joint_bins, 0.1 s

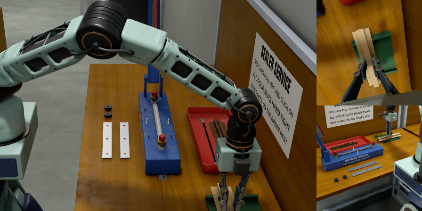R joints 32 55 26 74 -26 57 -91, 613 -174 47, 0 0 -100, 100 0 0, 19. Torso joints 384. Base. Camera 324 -1057 806, 9 88 -47, 100 -9 4

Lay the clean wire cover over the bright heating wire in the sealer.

128 126 129 128 129 130 128 0 128 128 128 128
